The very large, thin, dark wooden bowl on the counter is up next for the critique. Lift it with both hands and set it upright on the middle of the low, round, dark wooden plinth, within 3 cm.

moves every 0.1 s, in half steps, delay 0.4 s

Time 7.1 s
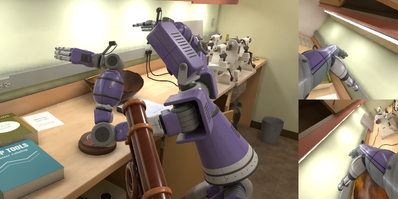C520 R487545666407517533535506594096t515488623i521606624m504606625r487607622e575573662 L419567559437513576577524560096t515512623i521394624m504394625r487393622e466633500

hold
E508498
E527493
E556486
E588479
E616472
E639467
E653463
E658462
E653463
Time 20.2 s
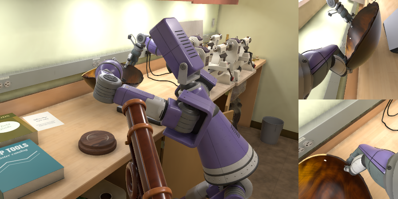C520 R468618710455574451497554584000t517540624i521555626m505552624r488549622e548589666 L441618622443577529493530405000t514464624i521452625m504447624r488446622e466589510

Le490578518
Le496578519
Le501578528
Le506574529
Rt500533482i498475487m500493497 L500502500498498501500e511572533
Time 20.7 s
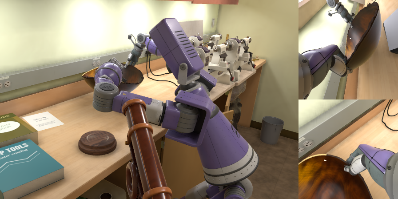C520 R468618710455574451497553584000t517540624i521555626m505552624r488549622e548589666 L441617622443577529493531405000t514464624i521452625m504447624r487446621e463602512

Le517568539
Le523568544
Le528562548
Le523544537
hold
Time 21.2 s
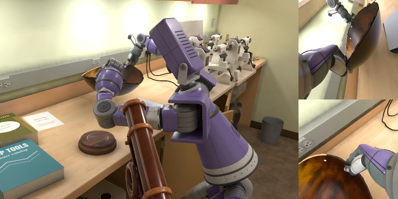C520 R468618709455574451497553584000t516540624i521555626m504552624r488549622e548589666 L441617622443577529493530405000t514464624i521452625m504447624r487446621e466623520

L499498498
hold
hold
R498492482 L497492481e491492482
R492484460 L495484458500496500500e480480456
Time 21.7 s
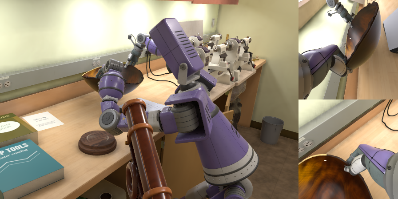C520 R468618709455574451497554584000t516540624i521555626m504552624r488549622e548589666 L441617622443577529493530405000t514464624i521452625m504447624r487446621e470632527

R486478440500496500500 L490480435e474468432
R481476425 L485478420e478478424
R475480412498498501500 L476480409e488498432
R471486405 L470484403
R469488402 L465490399
R466492396 L461492397
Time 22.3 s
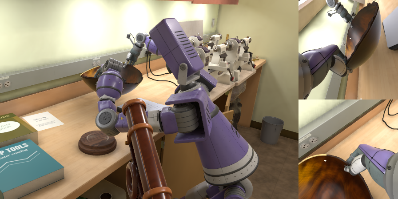C520 R465615700455575451496553585000t516540624i521555626m504552624r488549622e552588667 L439614612442577528494530405000t514464624i521452625m504447624r487446621e465628514

R466498396497500502500e485494495 L458498396498498501500
R464504398 L458502396498500501500t508462479m501507496
R468506400499500503500 L460506400
R469508399499502503500 L462508399
R473512397t500533482i498474486 L466510396500500500500
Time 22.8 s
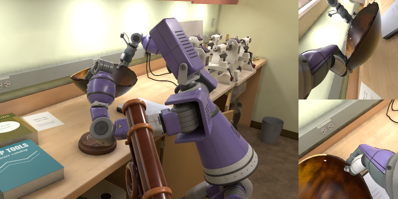C520 R457612673455575451496553585000t516540624i521555626m504552624r488549622e551585666 L430611586442577528494530405000t514464624i521452625m504447624r487446621e465630494

R476512397e466490484 L468512397
R482514396498500501500e465490482 L474514396
R489514396e466486479 L483514395497500499500
R495512394e467484478 L495512394
R502510397 L505510395500498500500
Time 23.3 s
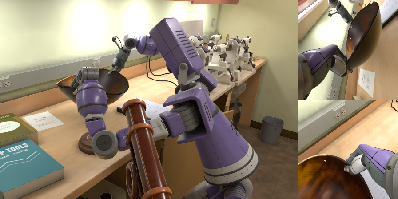C520 R448615646453574452497553585000t516540624i521555625m504552624r488549622e543581662 L421613558442576529492530405000t515464624i521452625m504447624r487446621e471633473

R510510406 L514508406500496500500
R515506422498496501500 L520506419
R517502437 L522502434499496498500
R514500451498496501500 L522500448
R509498473 L514500470499496498500
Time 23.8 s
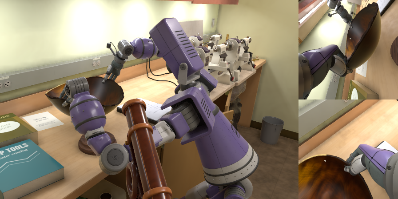C520 R446618618453574452497553585000t516540624i521555625m504552624r488549622e535576655 L419617530442576529491530405000t515464624i521452625m504447624r487446621e483635455

R504498491
Rt499532482m501494497 L500500500
R501500502 Li497521489m500507497r501507497
R503500498498498501500 L502500496
R509500487 L510500486
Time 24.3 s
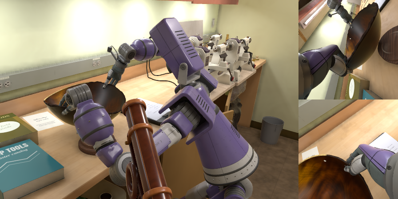C520 R450619605453574451496553584000t516540624i521555625m504552624r488549622e532574652 L423617517441576528493530405000t515464624i521452625m504447624r487446621e491634446

R517500478e500502500 L520502476500498500500
R525500465e499500498 L529504463500496500500
R530504458498496501500 L534504457
R531502455 L535504454
R529504456500496500500 L535506454499496498500
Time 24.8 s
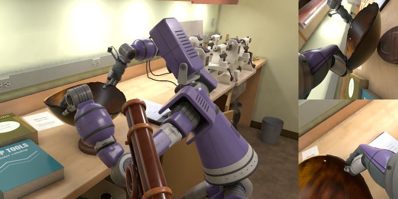C520 R451620603453573451495554584000t516540623i521554625m505552624r488549622e532574652 L425617515441576528493529405000t515464624i521452625m503447624r487446621e494634443

R528504459500496500500 L534508457
R526506462498496501500 L532508461
R524508466 L528510466
R520510471498496501500 L523512469499496498500
R514514477 L518516477
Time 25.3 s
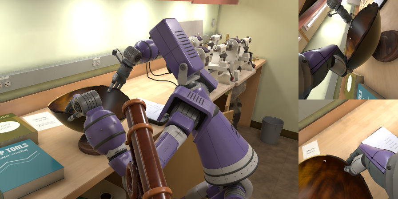C520 R458621592454574450494553584000t516540623i521554625m505552624r488549622e531571649 L434619503440576527495530405000t515464624i521452625m503447624r487446621e505637437

R511516484 L514518484
R507514493e493508500 L506516491
R503512498e495510503 L502514499
R500508500e497508502
L500504500
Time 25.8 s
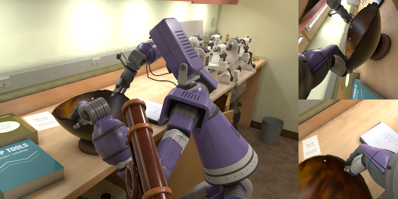C520 R464624584455573449492554584000t516540623i521555625m505552625r488549622e529569647 L440622495440576526496530405000t515464624i521452625m503447624r487446621e510645438

hold
hold
R500500500500500500500t499525488i498480490m500496498 L498500501t505470487i498516492m501505498r501505498
Rt499509497i499493497m500499499 L498498501t502489497i499505498m500502500r500502499
R500498500t500499500i500501500m500501500r500501500 Lt500501500i500499500m500499500r500499500
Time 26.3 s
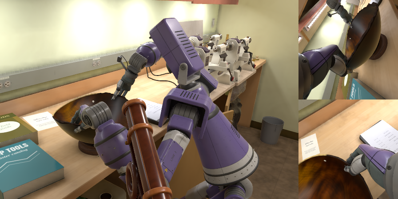C520 R464626583455573449492554584000t516540623i521554625m505552624r488549622e528570647 L441624494440576526496529405000t515464624i521452625m503447624r487446621e511647439

Rt500499500i500501500m500502500r500502500 Lt500501500i500499500m500498500
Rt500499500i500502500m500502500r500503500 Lt500501499i500498500m500497499r500498500
R500500500t500498500i500502500m500503500r500503500 Lt500501499i500498500m500497500r500497500
Rt500495500i500505500m500507501r500507500 Lt501504499i500491500m500494500r500494500
Rt499489500i500510500m500512501r500517501 L500498500501500502500t501509500i500485500m500489501r500490500
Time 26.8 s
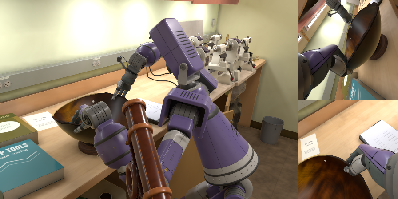C520 R464626583455573449493554584003t516537624i521556626m505553624r488550622e528570647 L441624494441576526497529404003t514467625i521450625m503446624r487445621e511646439

R502492503t499485500i500514499m500515500r500520500 L496494498502502503500t501515500i500483500m500485501r500490500
R504484507t499483500i500517500m499518500r500520499 L491490496500506507500t500516500i500481500m500484501r500488500
R504474510t500484500i500516500m499517500r500513499 L485486495499508510500t500516500i500481500m500483500r500485501
R505468511r500510500 L481482496500512514500t500508500i500487500r500487501
R507462515 L478476495502514518500t500503500r500490500
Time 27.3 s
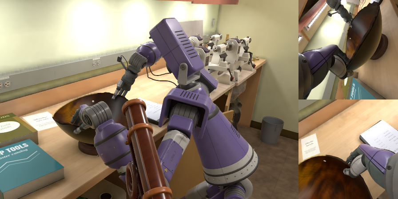C520 R464625583455573449492554584025t515527624i521567625m505566625r488567623e529570647 L440624494440575526496530405026t515476624i521436625m503434625r487435621e511647439

R509456518r500503500 L473472495503516519500
R510454515e520494509 L472470496503518519500
R510452515 L471470499504520521500
R507456522 L471470502507520522500
R508460528 L473470505509520518500
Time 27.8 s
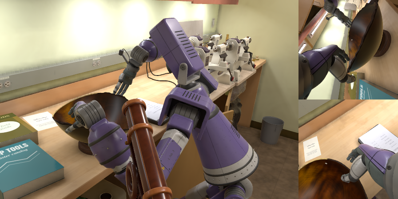C520 R466616587455573449492554584057t515511624i521583625m504583625r487583622e534567649 L435618493433566534481529406057t515490624i521417625m503417625r487417622e506644440

R509460532 L475468509512520516500
R509464532 L476470510516520514500
R506470529 L478474509515518512500
R506474525 L480478510514516510500
R506478520 L485484510511512507500
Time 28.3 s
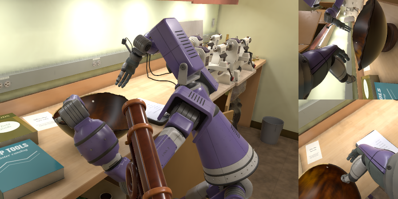C520 R468604593455573449492554584057t515511624i521583625m504583625r487583622e541566651 L427609495431551552458530414057t515490624i521417625m503417625r487417622e498640443

R503484517e506506506 L490488506509508506500
L495494503
hold
L499500498500500500500
hold
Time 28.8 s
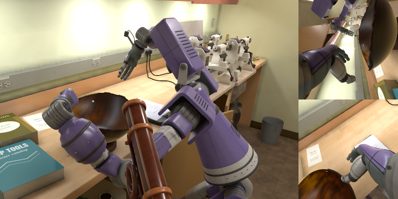C520 R470597600455573449492554584057t515511624i521583625m504583625r487583622e545566654 L422603498435538566444535425057t515490624i521417625m503417625r487417622e490639449

R500500500 L500500500
hold
hold
hold
hold
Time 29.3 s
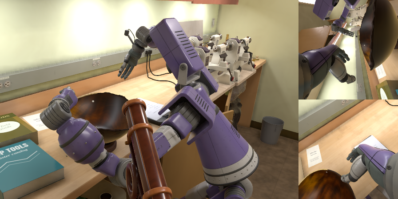C520 R470597600455573449492554584057t515511624i521583625m504583625r487583622e545567654 L422602498436537567443535426057t515490624i521417625m503417625r487417622e490639449

hold
hold
hold
hold
hold
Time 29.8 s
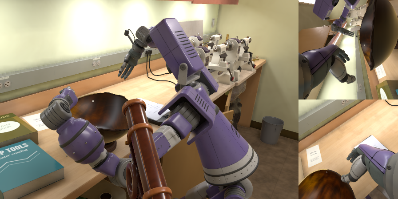C520 R470597600455573449492554584057t515511624i521583625m504583625r487583622e545567654 L422602498436537567443535426057t515490624i521417625m503417625r487417622e490639449

hold
hold
hold
hold
hold
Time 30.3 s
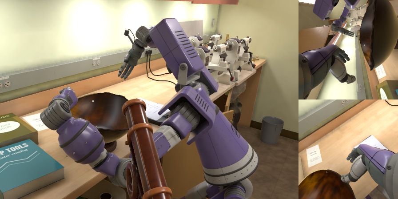C520 R470597600455573449492554584057t515511624i521583625m504583625r487583622e545567654 L422602498436537567443535426057t515490624i521417625m503417625r487417622e490639449

done
